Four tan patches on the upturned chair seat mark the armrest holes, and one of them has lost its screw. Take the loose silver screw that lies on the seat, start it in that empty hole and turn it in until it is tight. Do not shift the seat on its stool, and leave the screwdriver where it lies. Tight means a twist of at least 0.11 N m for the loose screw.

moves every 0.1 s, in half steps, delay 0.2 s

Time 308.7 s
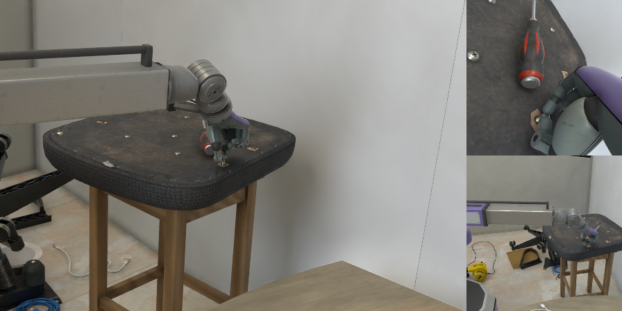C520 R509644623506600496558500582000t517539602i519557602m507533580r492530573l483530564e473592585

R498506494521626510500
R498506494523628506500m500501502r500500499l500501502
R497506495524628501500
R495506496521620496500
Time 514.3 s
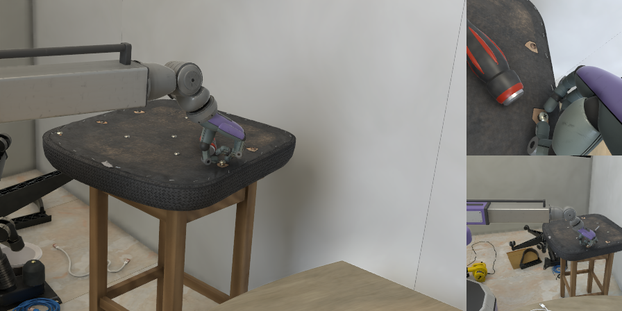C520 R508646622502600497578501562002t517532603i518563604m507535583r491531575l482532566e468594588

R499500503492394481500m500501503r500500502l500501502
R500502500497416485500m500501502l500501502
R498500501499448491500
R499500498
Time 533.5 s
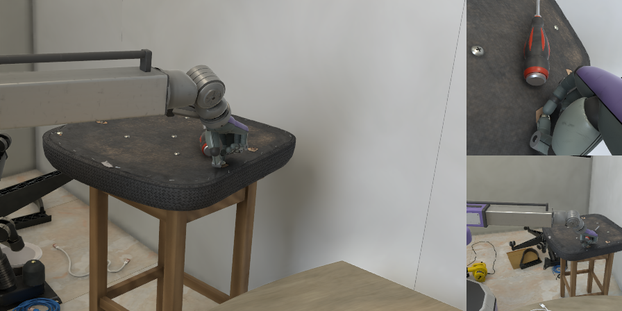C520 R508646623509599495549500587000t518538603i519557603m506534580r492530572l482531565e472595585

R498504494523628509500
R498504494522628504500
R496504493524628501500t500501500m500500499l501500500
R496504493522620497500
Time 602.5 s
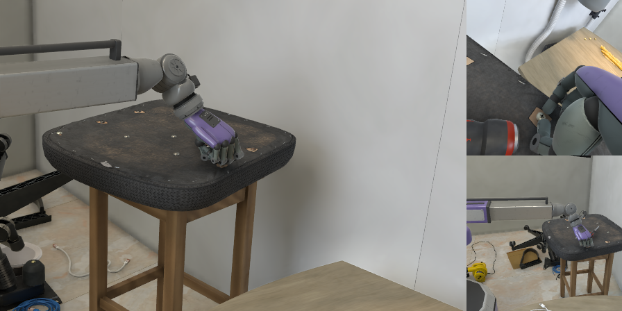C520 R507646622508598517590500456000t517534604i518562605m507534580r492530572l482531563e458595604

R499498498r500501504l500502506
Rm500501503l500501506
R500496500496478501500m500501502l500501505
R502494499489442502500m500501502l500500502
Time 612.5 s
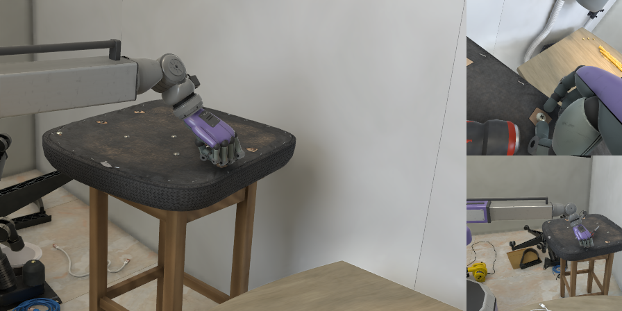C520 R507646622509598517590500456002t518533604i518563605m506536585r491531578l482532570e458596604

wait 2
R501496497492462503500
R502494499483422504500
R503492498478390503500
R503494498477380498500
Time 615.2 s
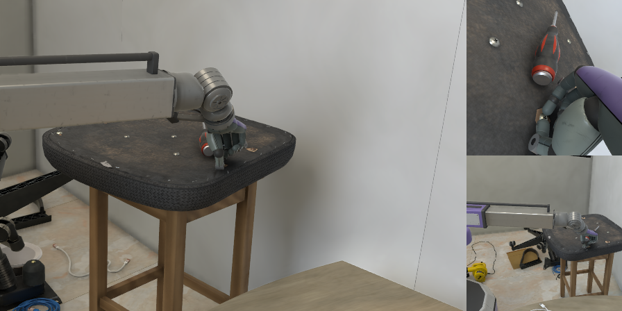C520 R509647622517598498515499599000t517536604i519557603m507536585r492531577l482532569e479595581

R499504496507598517500m500498496r500499496l502500496
R498504494513620520500m500499496r500499496l501499496
R497504495518626517500i502493497m500499496r500499496l501499496
R495504496521628513500m500499496r500499496l500499496
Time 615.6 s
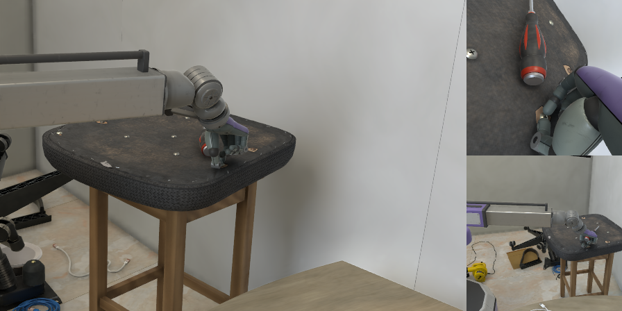C520 R508647622506600495558500582000t517537604i519556602m507533580r492530573l484531564e471595585

R495504496522628507500i501493497m500499496r500499496
R493504497524628503500m500499496r500499496l500500498
R493504497523620499500t501505496i499495499m500499496r500499496l500501498
R496504498515578497500
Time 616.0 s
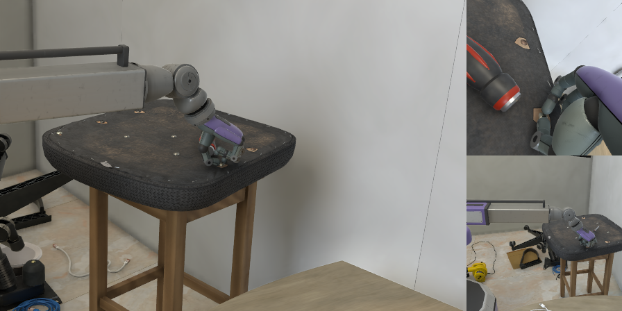C520 R508647622500599511600500499000t518538604i520555601m507532575r492529568l483530559e461596596

R499500498505536497500t501507498i501497500m500501499r500501498l500501501
Ri501496499
Rt501508497r500501499
Rt501509496i500495498r500501498l501500501
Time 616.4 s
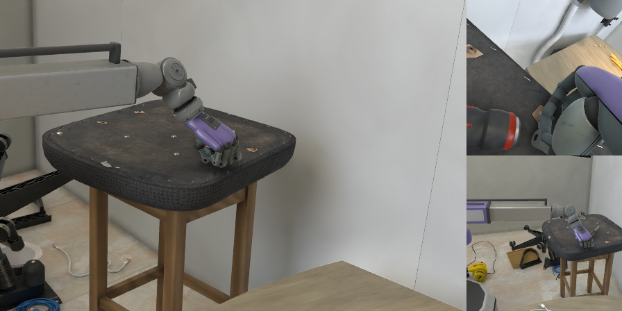C520 R507647622506598517594500465000t518540602i521550600m507532572r492529566l483531558e458597602

R503498498500502500500t501508496i499497498m500500501r500500499l501500501
R503496498502506499500t501502500i499502501m500501506r499500503l501499504
R502492499502508499500t500495501i498511504m500502511r499502510l500501510
R501490497502510499500t500493502i498513504m500502507r499502509l500500509
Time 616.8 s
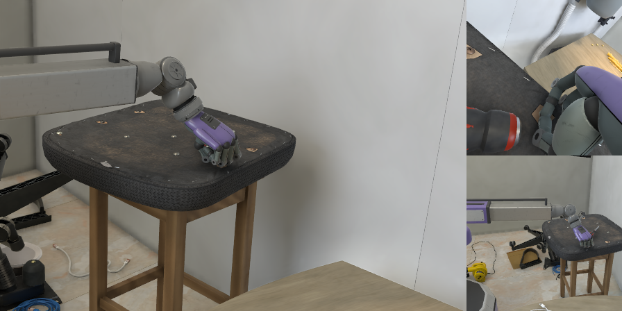C520 R507647622506598516593500464000t517540603i520550600m507533573r492529566l483531558e458597603

R499492498502510499500t500493502i498512504m499503508r500502506l499502508
R499494498502510499500t500496500m499502505r500501503l499501505
R500496500502508499500i499502500m500501503l500501502
Rm500501502l500500502
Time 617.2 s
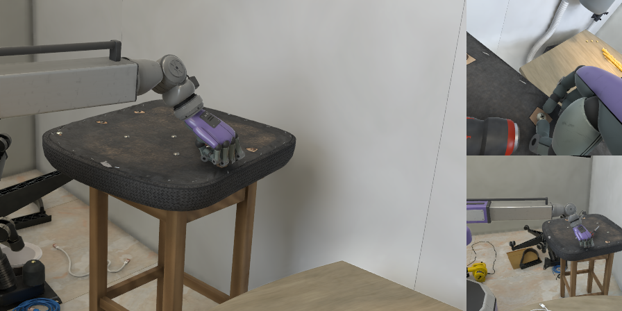C520 R507646622508598517591499458001t517533605i519563605m506535584r492531577l482532568e458596604

hold
Ri500499500m500500501
hold
R499496498498494501500
R499494498492462503500
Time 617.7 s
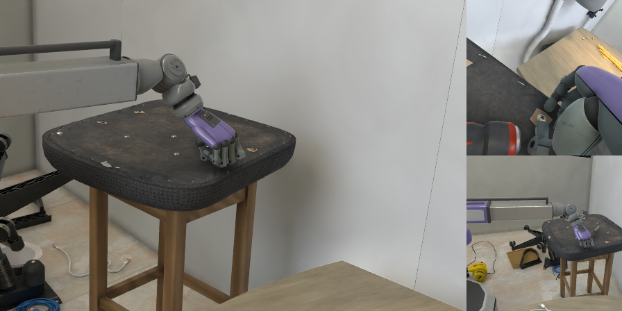C520 R507646622509598517590499456002t517532604i518563605m506536587r492532578l482532570e458596604

R502492499486424504500
R503494498481394503500
R503496498477380498500
R502496499478376493500
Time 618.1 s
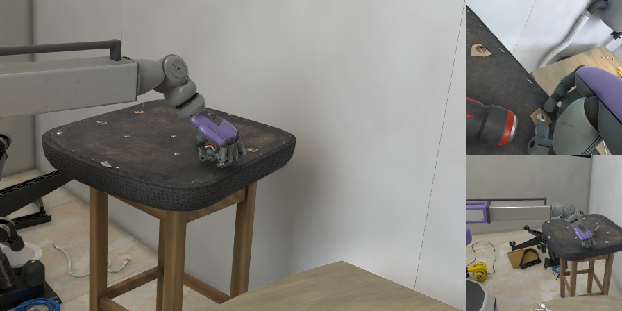C520 R507645622500599510600500497002t517532604i518563605m506536587r492532578l482532570e461594596

R503496501479374490500
R503498501483374485500
R503502501485374481500
R502504499491384479500
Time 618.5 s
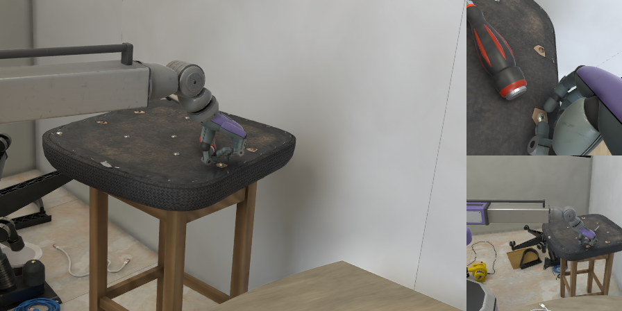C520 R508645622506600495561500579002t517532604i518563605m506536587r492532578l482532570e469593586

R500504500495400482500
R498502501499436488500
hold
R499500498
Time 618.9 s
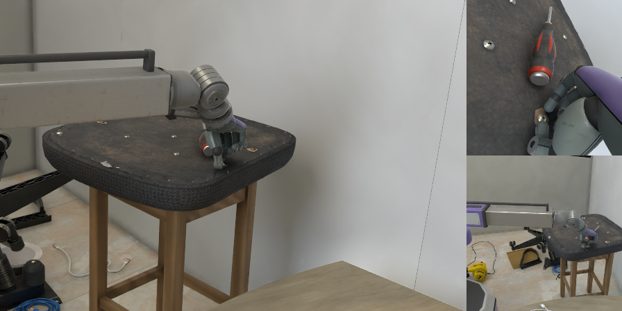C520 R509646622519598498510500599002t517532604i518563605m506536587r492532578l482532570e479594581

hold
hold
Rt500503500i500497500
R499500498t500505500i500495499
R499502498i500495499
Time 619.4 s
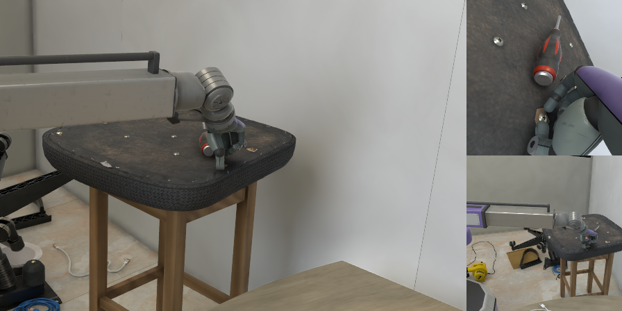C520 R509646622519598499508500600001t517533604i518562605m506536587r492532578l482532570e480595580

R499502498500502500500i501495499
R499502498498504501500t500499500i500496499
R499502498499506503500t500497500i500498500
R499504498501508502500t501501498i501497499m500500499r500499499l501500499
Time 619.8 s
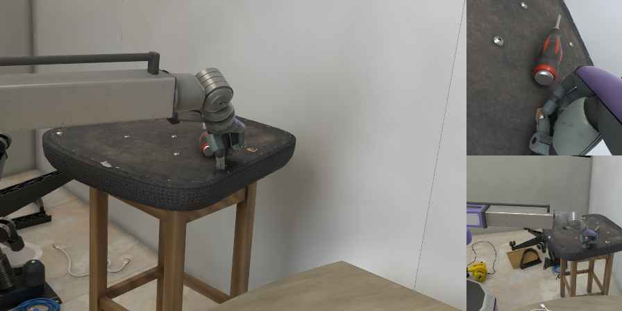C520 R509646622519598498509500600000t517536604i519557603m506536587r492532578l482532570e480595581

R498502497501510502500t501506496i501494496m500498496r500499496l501500497
R498502497499514503500t501509495i502492495l502499496
R498502497501526504500m500498496r500499496l502499496
R499502496504554509500m500498496r500499496l502500496
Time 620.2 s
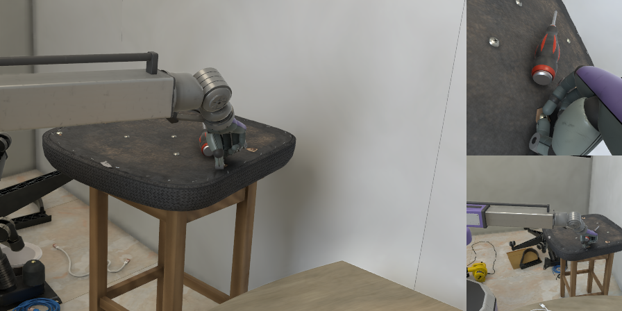C520 R509647622517599498516500599000t517536604i519557603m506535584r492531575l482531568e479595581

R498504497506580516500m500498496r500499496l501499496
R497504495508596516500m500499496r500499496l501499496
R497504495512602514500m500499496r500499496l501499496
R497504495515604512500t503507495m500499496r500499496
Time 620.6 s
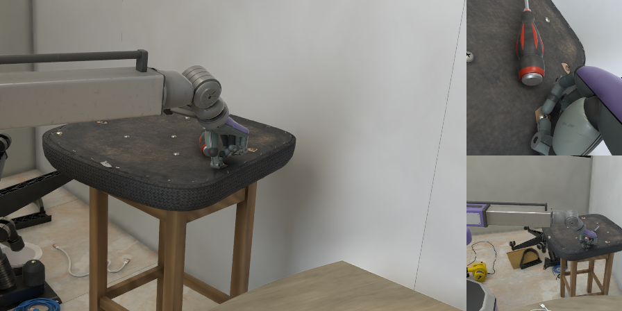C520 R508647622506600496559500581000t516537604i521557603m506532579r492530572l483530562e472595584

R495504496517604511500t502505496i499493497m501499496r500499496
R495504496519604507500r500499496l500501499
R495504496518596505500
R495504496513566501500t502502498i500497500m500501499r500501498
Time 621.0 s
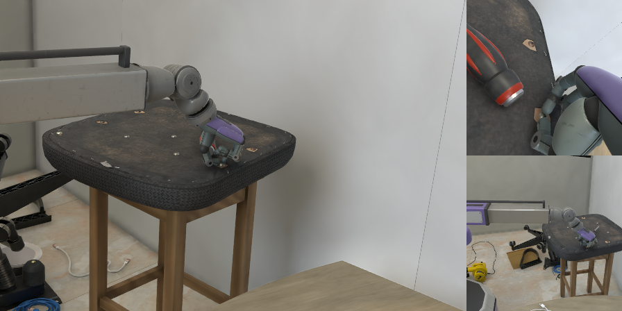C520 R508647622499600506597500525000t517537604i520557602m507532574r492528568l484530559e463595592

Rm499501500l500501502
Rt502501498i500499501m499502502r499501501l500501504
R499504498m500501504r499501502l500500504
Rm500501504l500500504
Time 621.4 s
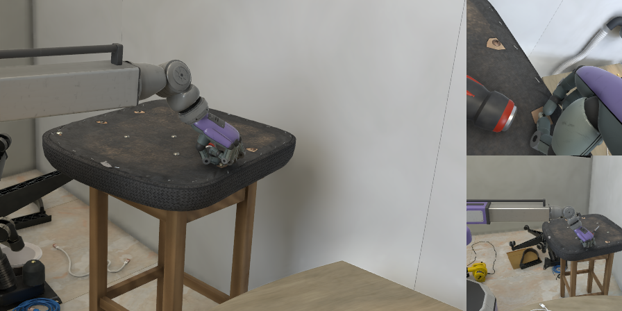C520 R508647622501599512600500497000t518538604i519556602m507532574r492529567l483531559e461596596

R499500498500502500500t500501499i500499500m500500501l500500501
R497496499500506500500t500500501i500501500m500499497r501499498l500500498
R497492499501510502500
R497490499503510501500t500498501
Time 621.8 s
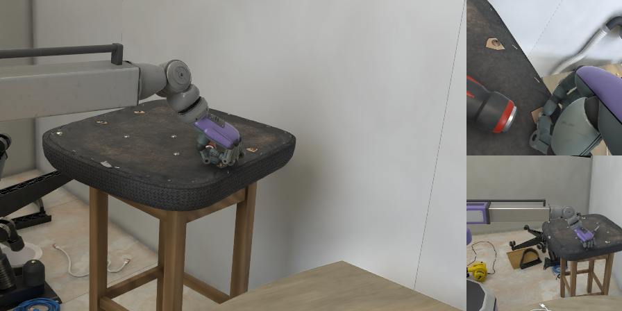C520 R508647622501599511600500495000t519538603i519556602m507533576r492530569l482531561e460596596

R499490498502510499500t499496500i499503501m500501503r500500502l500500502
R499494498502510499500t499495500i499506502m500502507r499502505
R499496498502508499500m500501505r499502507l500501508
Ri499504502m500501503r499502507l500501508
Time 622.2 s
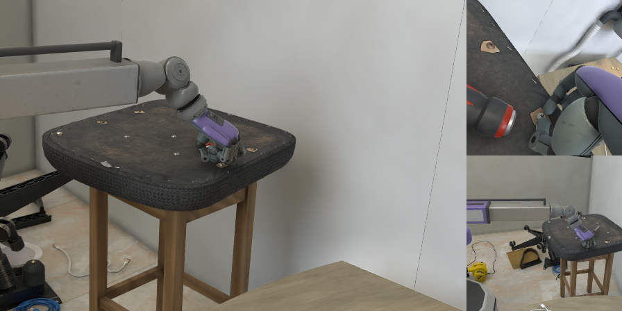C520 R507645622502599513599500488000t518534604i519559603m507533577r492529570l482531561e460595598

R499498498500502500500m499501503
hold
Rm500501503r500500501l500501502
R499496498500496500500m500501503l500501502
